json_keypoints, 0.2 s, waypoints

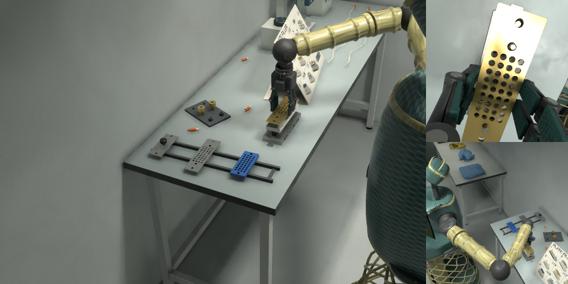R 616 -409 101, 0 0 -100, -100 0 0, 56. Base. Camera 13 1145 1140, 41 -70 -58, -88 -47 -5
{"arm": {"points": [615.4, -409.0, 221.1, 653.6, -408.8, 101.3, 577.9, -408.8, 101.0]}, "base": [0.0, 0.0, 0.000]}

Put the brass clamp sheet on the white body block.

{"arm": {"points": [615.3, -409.2, 219.3, 649.4, -409.0, 99.5, 582.0, -409.0, 99.2]}, "base": [-0.1, 0.0, 0.000]}
